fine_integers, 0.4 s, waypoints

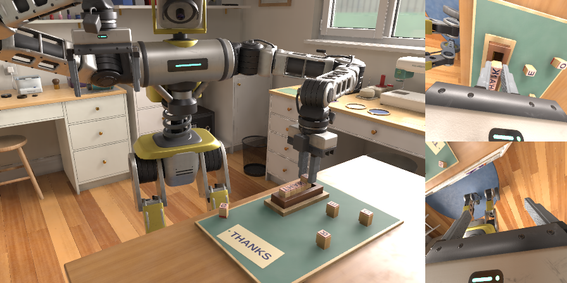R 289 -234 1162, 0 0 -100, 0 -100 0, 110. L 416 206 931, 0 0 -100, 98 20 0, 21. Base. Camera 1034 -283 1314, -87 33 -36, 36 93 -1
28921,-23425,116223,-31403,18,-2,11000,41629,20601,93064,-19889,-24266,27,2083,0,0,0

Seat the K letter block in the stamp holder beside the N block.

28913,-23419,116227,-31403,17,-2,11000,41816,20553,92353,-19890,-24269,24,0,-2,2,-1
